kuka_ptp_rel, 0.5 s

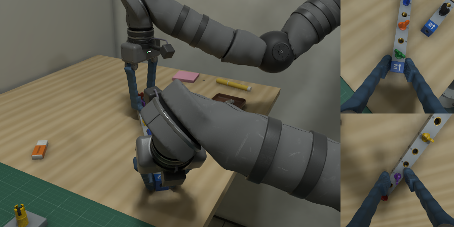R joints 47 -8 17 70 99 150 -31, 635 -267 845, 0 0 -100, 71 71 0, 29. L joints 45 13 -35 68 95 -101 -29, 624 24 820, 2 -59 -81, -100 -4 0, 24. Camera 686 507 1207, -14 -88 -46, -99 15 1

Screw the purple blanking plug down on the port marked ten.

R: PTP_REL {A1 -0.75, A2 5.69, A3 -8.60, A4 -0.56, A5 8.26, A6 3.59, A7 -56.38}
L: GRIP(0.0)
